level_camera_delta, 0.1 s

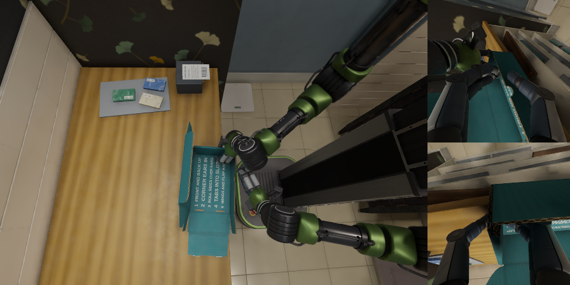R 77 794 238, -34 94 -2, -1 -3 -100, 16, tips 0 -17 145, 12 15 144, -12 17 146. L 151 729 146, -36 40 84, 16 92 -37, 23, tips 0 23 146, 12 -17 146, -12 -17 146. Base. Camera 1675, 6 94 33, 100 -7 0

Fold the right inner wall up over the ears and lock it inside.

R499505501501500500501t500500500i500502502m500500500 L489513509500500500495t500497500i500499500m500499500 B500500500
